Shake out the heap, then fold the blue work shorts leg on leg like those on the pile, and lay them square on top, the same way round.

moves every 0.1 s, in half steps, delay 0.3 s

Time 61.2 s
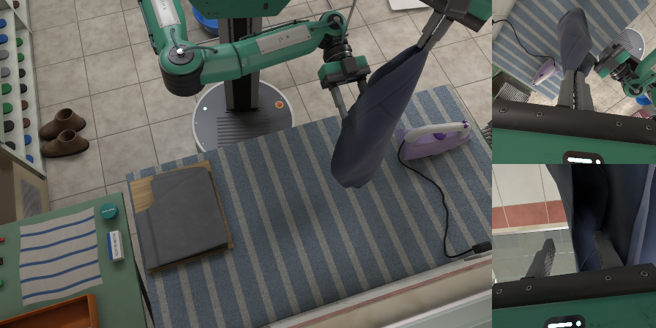C568 R564689355527523407595507530056e461672376 L576629353497600496425500566003e609599440

hold
hold
hold
hold
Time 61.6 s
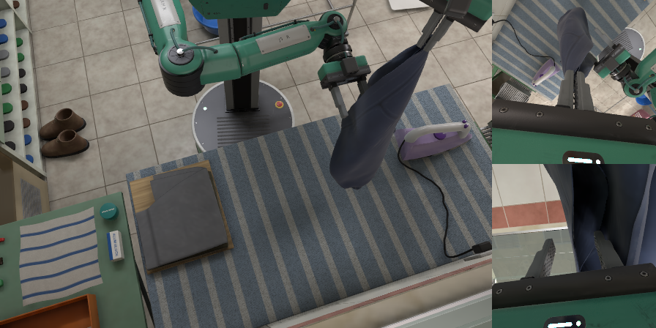C568 R564689355527523407595507530056e461672376 L576629353497600496425500566003e609599440

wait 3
R491494516
R485492527
R482490533
R486490535e500494500
R491490526e506494502
R495494514e500496500
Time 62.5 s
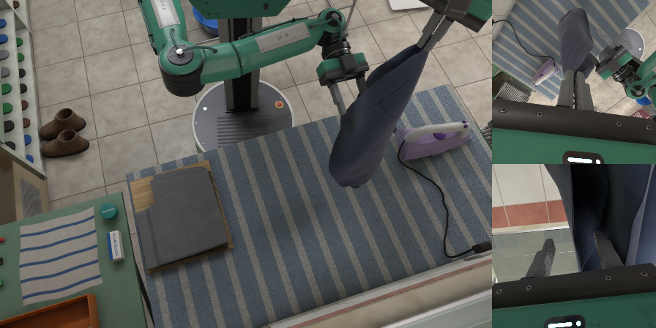C568 R562689359528523407595507530056e460672376 L576629353497600496425500566003e609599440

R498500498
R503502486
R503504478
R503506474
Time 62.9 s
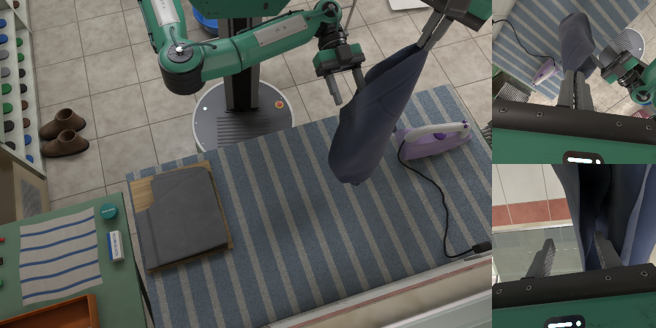C568 R561687363528523407595507530056e461671376 L576629353497600496425500566003e609600439

R503504478
R501502484
R498500494
hold
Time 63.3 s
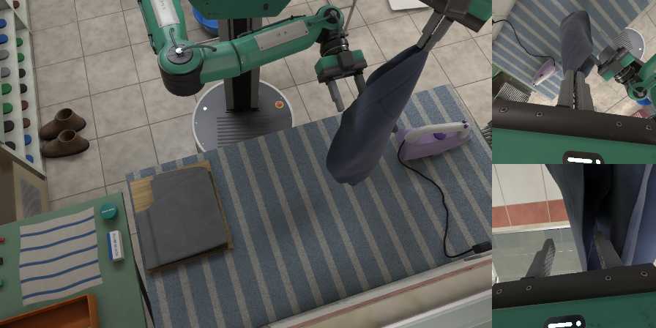C568 R562689357527523407595507530056e460672376 L576629353497600496425500566003e609600439

hold
hold
hold
hold
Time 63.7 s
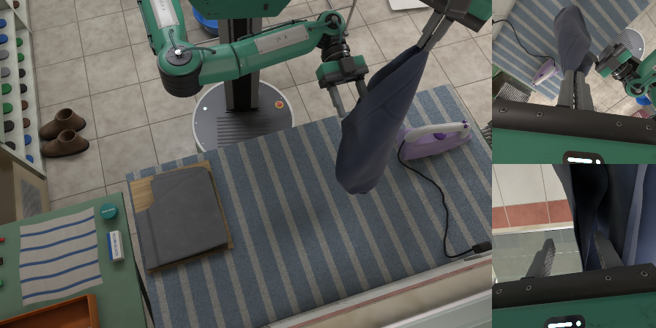C568 R563689355527523407595507530056e460672376 L576629353497600496425500566003e609600440

hold
hold
hold
hold
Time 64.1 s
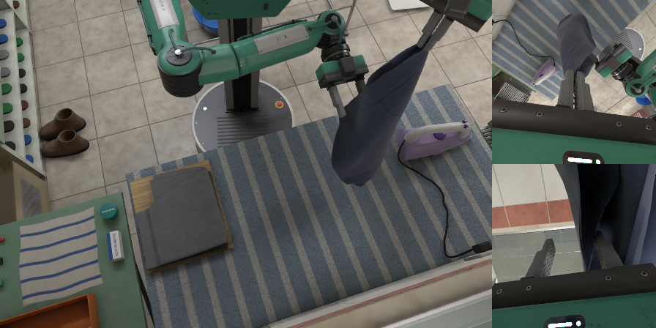C568 R563689355527523407595507530056e460672376 L576629353497600496425500566003e609600440

hold
hold
hold
hold
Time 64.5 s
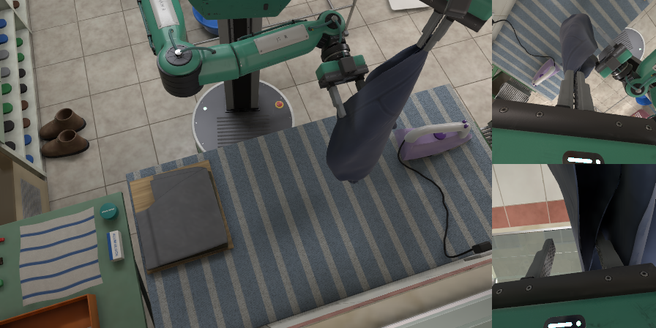C568 R563689356527523407595507530056e460672376 L576629353497600496425500566003e609600440

hold
hold
hold
hold
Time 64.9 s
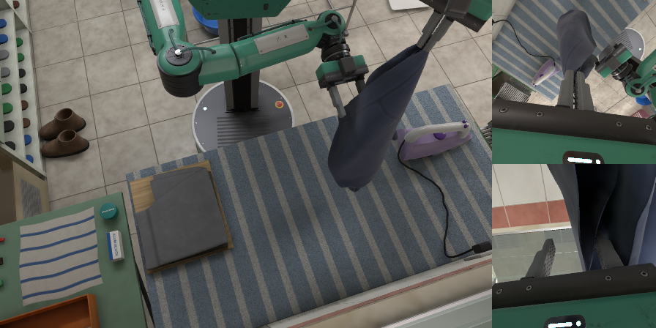C568 R563689355527523407595507530056e460672376 L576629353497600496425500566003e609600439

hold
hold
hold
hold
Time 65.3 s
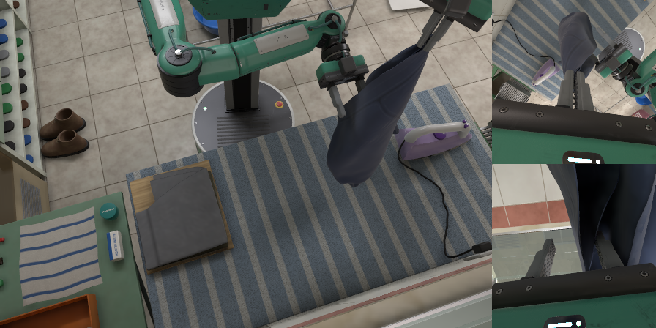C568 R563689356527523407595507530056e460672376 L576629353497600496425500566003e609600440

hold
hold
hold
hold
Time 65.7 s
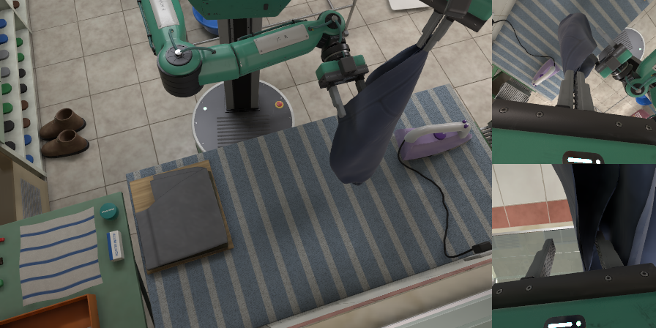C568 R563689356527523407595507530056e460672376 L576629353497600496425500566003e609600440

hold
hold
hold
hold
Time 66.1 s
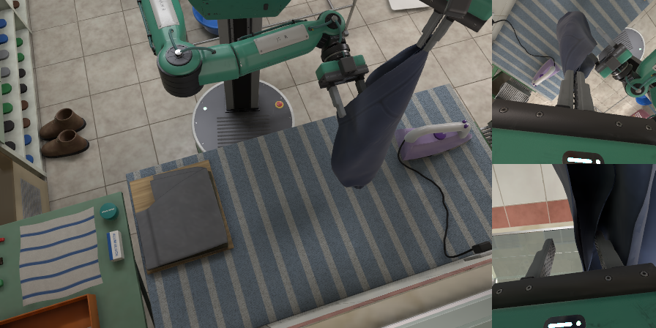C568 R563689356527523407595507530056e460672376 L576629353497600496425500566003e609600440

hold
hold
hold
hold
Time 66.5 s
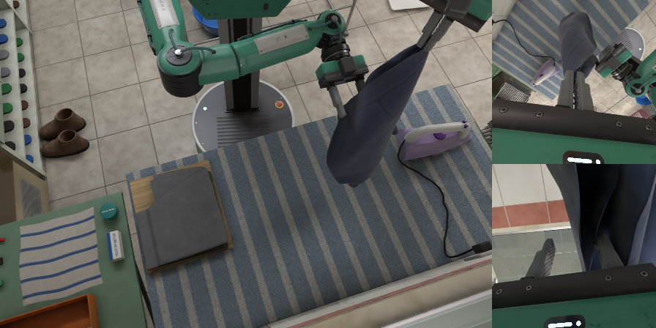C568 R563689356527523407595507530056e460672376 L576629353497600496425500566003e609600440

hold
hold
hold
hold
